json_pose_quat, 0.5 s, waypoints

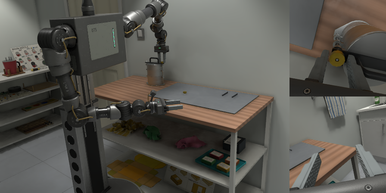R 476 137 932, 80 61 0, 61 -80 0, 64. L -7 809 997, 0 0 -100, -100 4 0, 33. Base. Camera 1096 -1075 1438, -54 78 -32, 83 55 -7
{"right": {"position": [0.476, 0.137, 0.932], "rotation": [0.227, -0.670, -0.225, -0.670], "gripper": 0.064}, "left": {"position": [-0.007, 0.809, 0.997], "rotation": [0.002, 0.694, -0.720, 0.000], "gripper": 0.033}, "base": [0.000, 0.000, 0.000]}

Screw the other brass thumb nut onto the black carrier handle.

{"right": {"position": [0.476, 0.136, 0.931], "rotation": [0.230, -0.670, -0.224, -0.669]}, "left": {"position": [-0.007, 0.809, 1.027], "rotation": [0.002, 0.697, -0.717, 0.001]}, "base": [0.000, 0.000, 0.001]}
